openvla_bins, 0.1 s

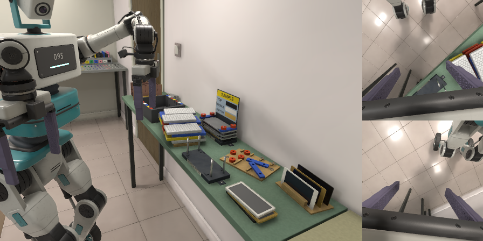R -355 103 587, -2 93 37, 20 -36 91, 128. L -126 -38 872, -2 93 37, 20 -36 91, 128. Base. Camera 500, 2 -93 -37

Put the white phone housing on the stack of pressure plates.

128 128 128 128 128 128 255 128 128 128 128 128 128 255 150 128 121
